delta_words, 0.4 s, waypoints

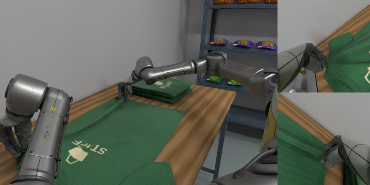R -76 458 1079, -3 100 2, -85 -4 52, 1, tips 18 44 133, 25 61 135, 6 61 135, -11 57 131. L -351 386 541, 0 100 0, 85 0 -52, 0, tips 19 -53 131, 26 -63 136, 6 -59 135, -11 -55 131. Base. Camera 475, 0 36 93, 100 0 0

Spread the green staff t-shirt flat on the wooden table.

R right 6 up 22 near 1 tipright 1 close 1t501513496i499491497m500496499r500500500 L right 0t503473484i494524489m500510495r500500500 B500500500
